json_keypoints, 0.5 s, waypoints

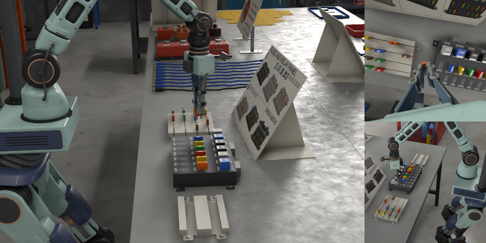R 491 161 927, -1 0 -100, 45 -89 -1, 8. Base. Camera 387 -1618 1558, 2 93 -36, 100 -4 -3
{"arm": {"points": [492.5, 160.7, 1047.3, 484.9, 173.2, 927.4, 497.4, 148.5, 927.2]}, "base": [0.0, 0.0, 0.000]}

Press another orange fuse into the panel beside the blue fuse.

{"arm": {"points": [488.0, 107.0, 1029.3, 486.3, 116.9, 909.3, 488.1, 97.0, 909.3]}, "base": [0.5, 0.6, 0.000]}
